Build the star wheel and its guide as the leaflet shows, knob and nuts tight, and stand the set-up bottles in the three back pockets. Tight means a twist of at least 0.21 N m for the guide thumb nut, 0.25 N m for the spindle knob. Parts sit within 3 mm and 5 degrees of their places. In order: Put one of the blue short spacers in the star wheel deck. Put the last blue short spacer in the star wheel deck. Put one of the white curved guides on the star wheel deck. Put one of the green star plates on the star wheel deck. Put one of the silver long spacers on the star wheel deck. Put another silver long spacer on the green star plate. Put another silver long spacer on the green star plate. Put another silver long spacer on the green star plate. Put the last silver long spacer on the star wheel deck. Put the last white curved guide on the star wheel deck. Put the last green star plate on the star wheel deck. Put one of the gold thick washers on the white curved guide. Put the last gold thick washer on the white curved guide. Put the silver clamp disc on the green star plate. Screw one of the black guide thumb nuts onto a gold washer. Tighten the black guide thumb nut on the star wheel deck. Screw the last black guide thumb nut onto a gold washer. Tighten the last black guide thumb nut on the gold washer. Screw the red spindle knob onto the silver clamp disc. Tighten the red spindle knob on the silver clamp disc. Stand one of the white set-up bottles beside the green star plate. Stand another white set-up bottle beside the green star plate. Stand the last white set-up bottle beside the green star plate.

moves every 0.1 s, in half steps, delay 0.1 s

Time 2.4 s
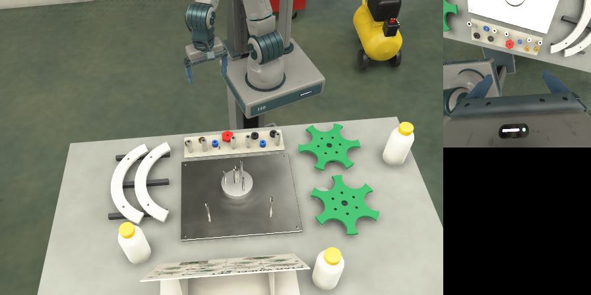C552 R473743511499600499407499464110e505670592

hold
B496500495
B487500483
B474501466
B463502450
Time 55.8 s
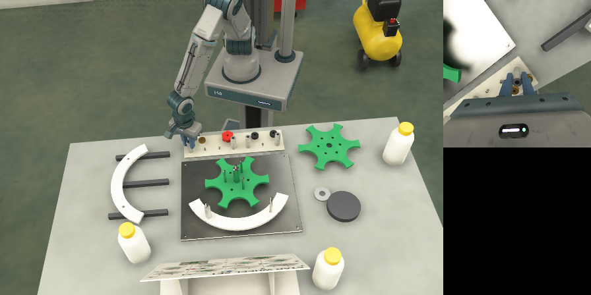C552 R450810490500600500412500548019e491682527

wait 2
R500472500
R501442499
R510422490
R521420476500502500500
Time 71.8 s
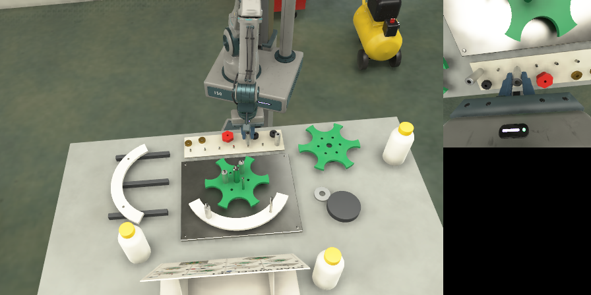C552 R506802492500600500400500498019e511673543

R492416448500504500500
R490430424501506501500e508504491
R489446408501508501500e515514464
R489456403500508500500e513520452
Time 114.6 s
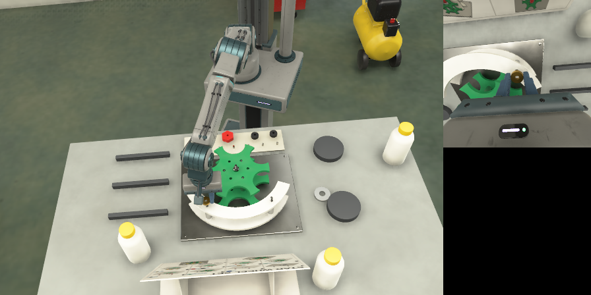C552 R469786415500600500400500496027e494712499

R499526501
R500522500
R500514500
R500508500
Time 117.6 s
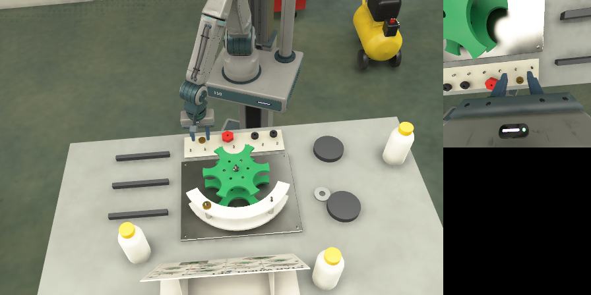C552 R462796488499600499400499497042e495674541

R495564559
R498562537
R499544516
R499524507
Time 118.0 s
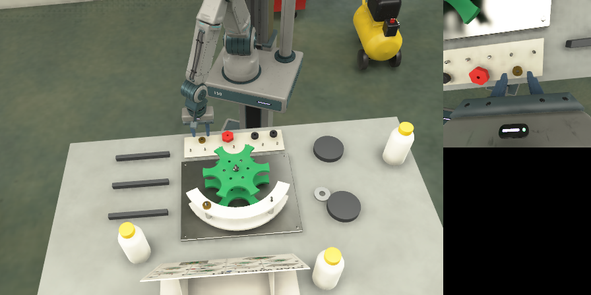C552 R461809501500600499400500498042e490676538

R500510503
hold
hold
hold
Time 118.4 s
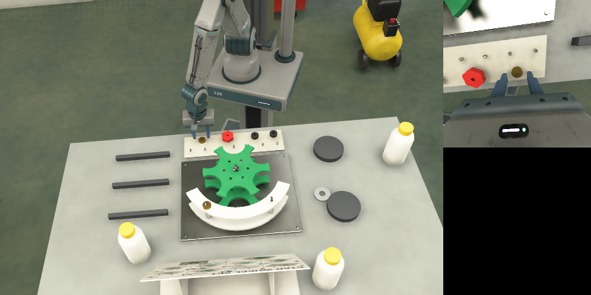C552 R461813502499600499400499498042e489677536

hold
R499516499
R499530499
R500528500
R500516500
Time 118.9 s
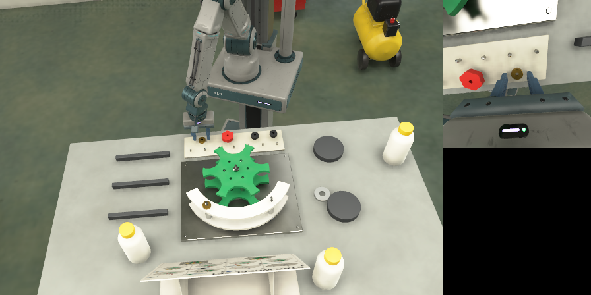C552 R461816502499600500400499498042e487679533

R501508501
hold
R500500500
R500498500500500500460
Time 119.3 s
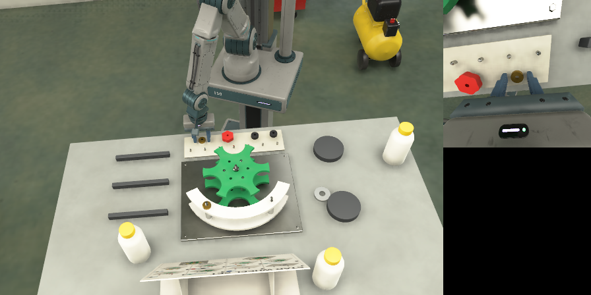C552 R461818502499600499400499498042e486680532

R500500500500500500460
R500500500500500500467
hold
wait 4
R500470500
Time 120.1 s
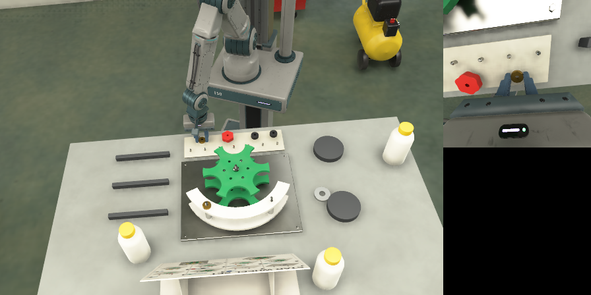C552 R461818502499600499400499498027e486680532

R501438499
R510414487
R519406471
R530410451
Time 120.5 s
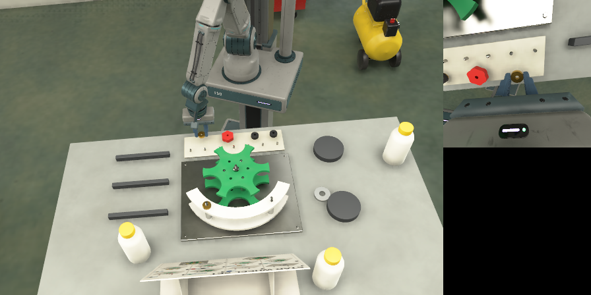C552 R462804500499600499400499498027e494673544

R543422439
R551438424501498499500e531496502
R557450416
R560462413
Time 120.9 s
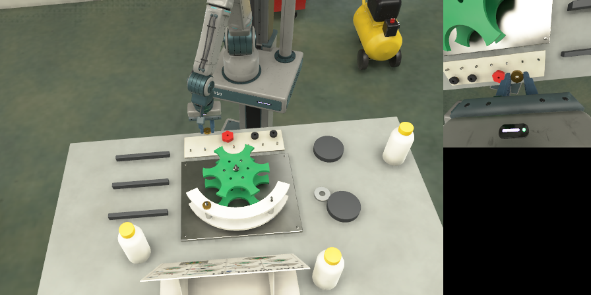C552 R470790489500600500400500498027e499671547

R560468413
R562474410
R564478409
R564482409
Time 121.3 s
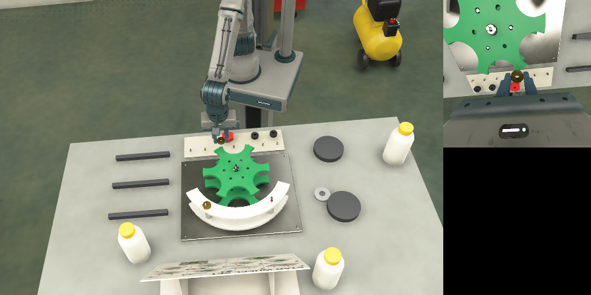C552 R483782470500600500400500497027e504674540

R564486409499498501500
R564488409
R564488409499498499500
R564488409
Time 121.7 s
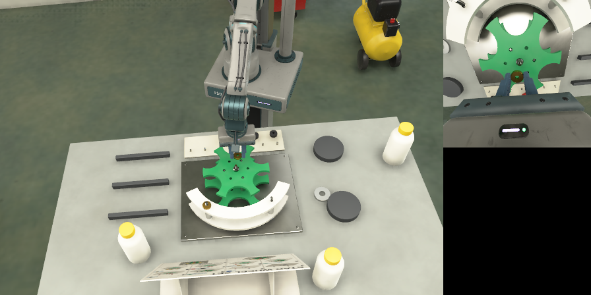C552 R497779450499600500400499496027e509681528

R561492409
R564496409
R562500410
R553506423
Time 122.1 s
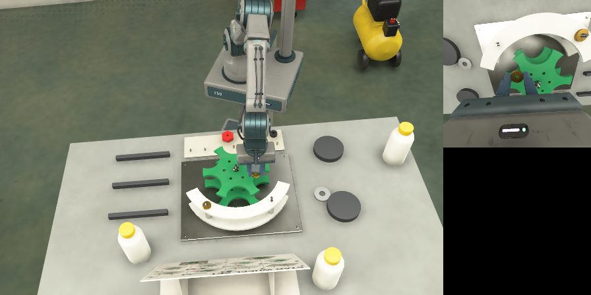C552 R513777428500600500400500496027e515696511

R540512439
R524514464
R511514486
R503508497
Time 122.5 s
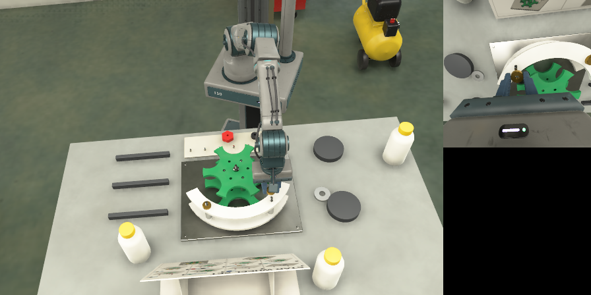C552 R520779418500600500400500496027e517704505

R500502500500498500500
hold
hold
hold
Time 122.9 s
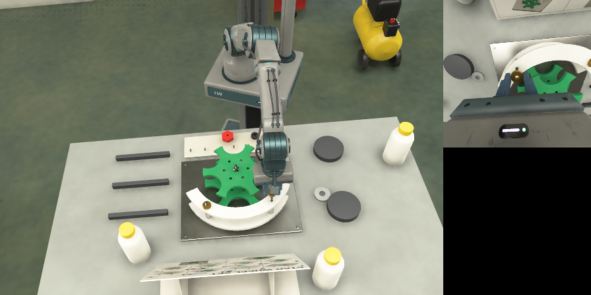C552 R521780417500600500400500495027e517705504

R499518501e510504498
R499536501
R500538500
R500526500
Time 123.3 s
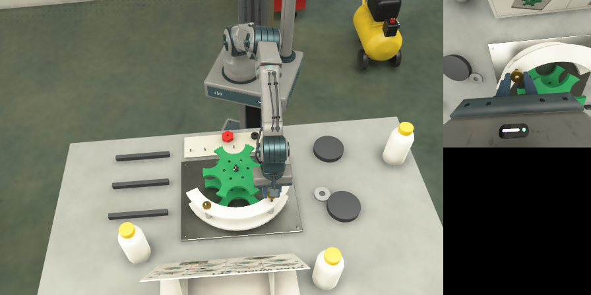C552 R521786417500600500400500495027e519706503

R500524500
R500526500
R500522500
R500514500
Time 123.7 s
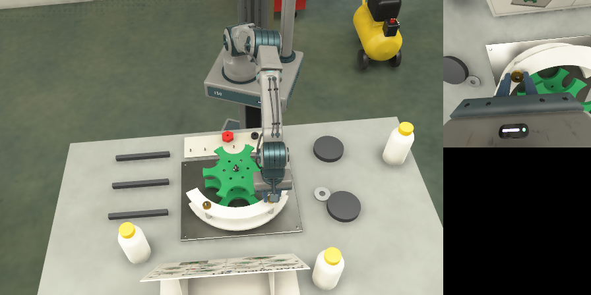C552 R521791417500600500400500495027e519708502

hold
R500502500
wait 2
R500500500500500500514
R499500501500500500511
hold
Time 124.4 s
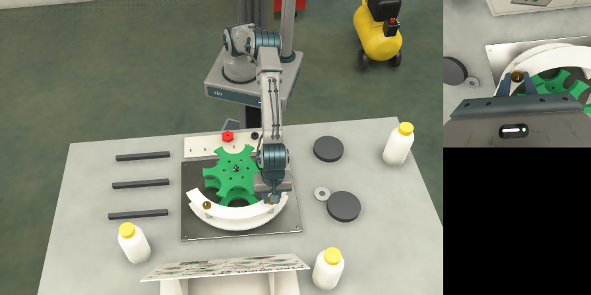C552 R521792417500600500400500495027e519708502

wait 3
R500500500
hold
hold
R503476500
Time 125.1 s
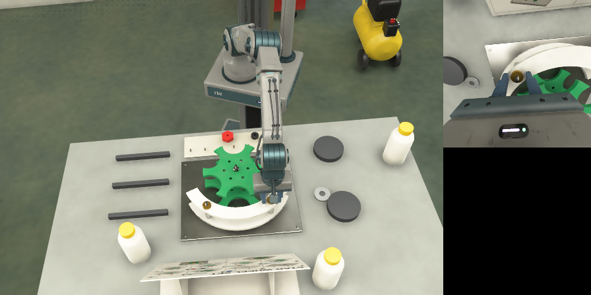C552 R521792417500600500400500495038e519708502

R510454504500498500532
R538458518500492500500
R570478532500486500500
R591502538500482500500
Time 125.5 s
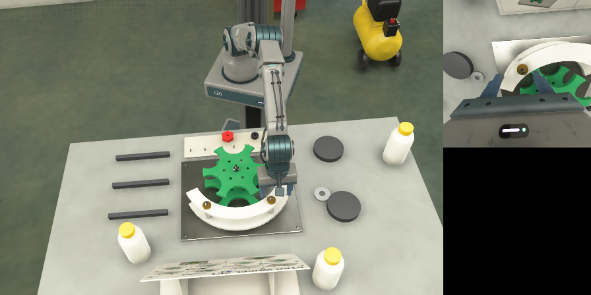C552 R526785420500600500400500491070e520705504

R595516540500482500500
R595528543500482500500
R594532541500480500500
R590542540500482500500
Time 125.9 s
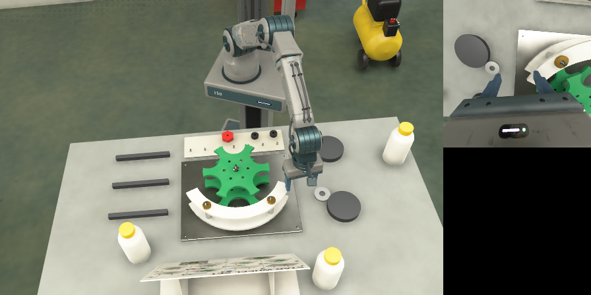C552 R549790430500600499403500476070e531701511

R583554536500484500500
R573568532500486500500
R558578526500488500500
R537578516500492500500
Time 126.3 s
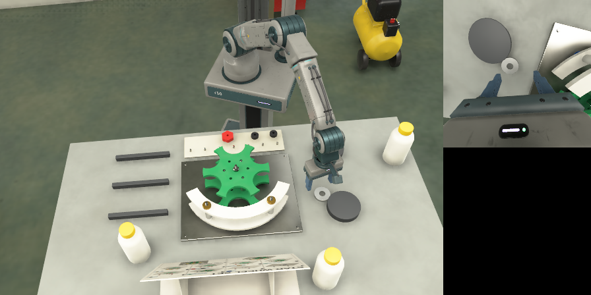C552 R565804437500600499406500465070e539705511

R517566508
R506542503
R501522501
hold
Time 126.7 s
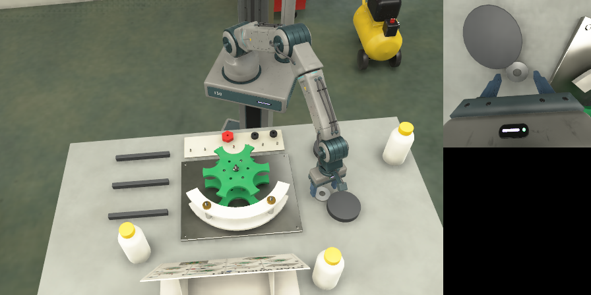C552 R567814438500600499407499464070e541710509

hold
hold
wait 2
R500512500
R497524500
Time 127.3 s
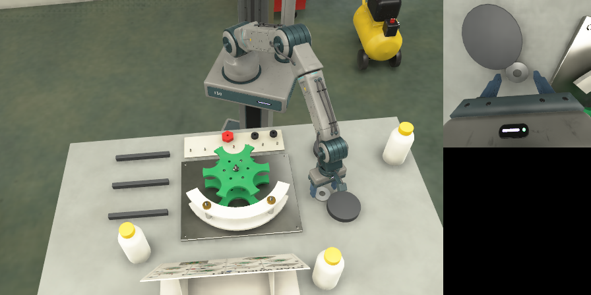C552 R567815438500600499407500464070e541710509

R497524500
R500518500
R501512501
R500508500
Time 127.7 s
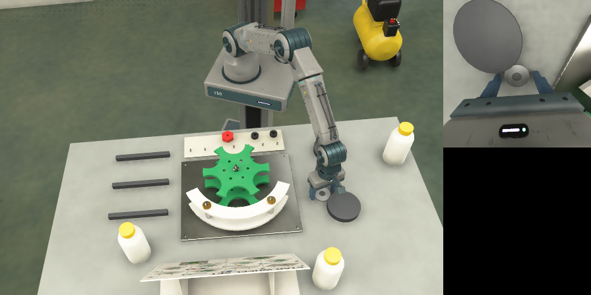C552 R567819438500600499407500464070e541712507

R500504500
hold
R500500500500500500460
R500500500500500500460
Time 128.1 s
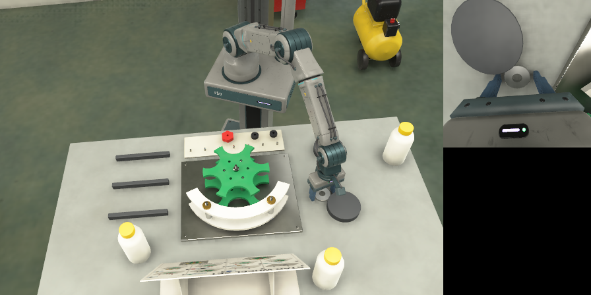C552 R567820438500600499407500464070e542713507

R499500501500500500460
R499500501500500500490
R500500500500500500490
R500500500500500500490
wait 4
R500470500e502486510
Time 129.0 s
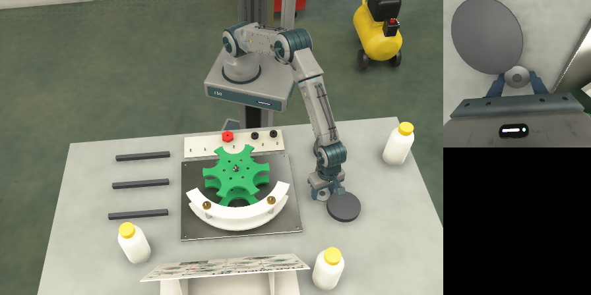C552 R567820438500600499407500464054e542713507

R497436500e497470520
R496406501e489456526
R486398503e481450529
R459404505e469444529
